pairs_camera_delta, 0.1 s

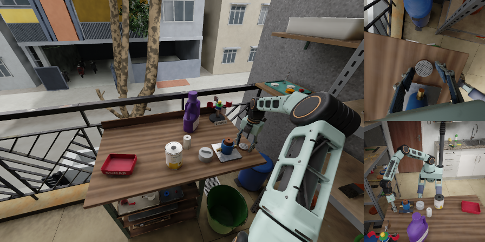R 369 144 842, 0 80 60, 66 45 -60, 68. Base. Camera 642, 0 -80 -60

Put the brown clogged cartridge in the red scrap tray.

position x=+0 y=-12 z=-9 rotation rx=+0.0 ry=-0.2 rz=-0.1 | base forward=+0 left=+0 turn_left=+0.0
